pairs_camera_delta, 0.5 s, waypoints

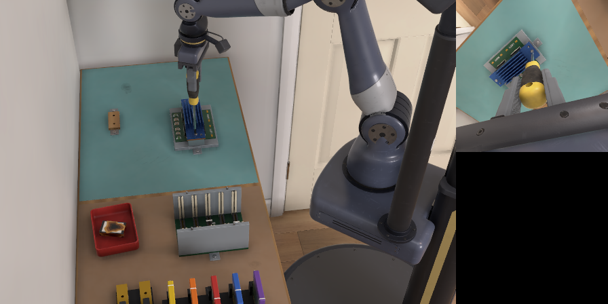R -84 -177 1671, -1 73 68, -25 66 -71, 31. Base. Camera 1245, 0 -72 -69

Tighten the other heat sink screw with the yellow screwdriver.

position x=-1 y=-2 z=+2 rotation rx=+0.7 ry=-48.8 rz=-46.2 grip=-31
